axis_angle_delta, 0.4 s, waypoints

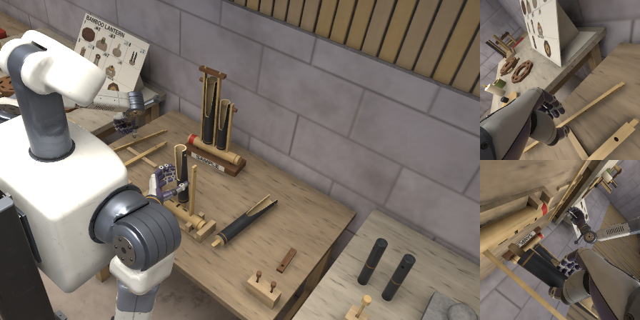R 468 66 190, 98 -22 2, 22 97 -13, 32, tips 17 24 126, 21 72 127, 3 71 127, -12 80 122, -28 82 109. L 620 477 80, 4 -6 -100, -25 -97 5, 23, tips 15 -28 125, 21 -66 125, 4 -66 125, -12 -66 122, -28 -69 109. Base. Camera -249 -607 1133, 64 41 -65, 61 -79 10

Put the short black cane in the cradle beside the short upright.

right position: 0.0 0.0 0.0; rotation: 0.07 -0.82 0.57 0.1; gripper: 1.7; thumb: 0.0 2.7 -0.7; index: 0.0 -1.2 -0.2; middle: 0.1 -1.1 -0.3; ring: 0.0 0.0 0.0
left position: 0.6 1.4 -0.2; rotation: 0.71 0.53 0.47 4.6; thumb: 0.0 0.0 -0.1; index: 0.0 0.1 0.0; middle: 0.0 0.0 0.0; ring: 0.0 0.0 0.0; little: 0.0 0.0 0.0
base: 0.0 0.0 0.0
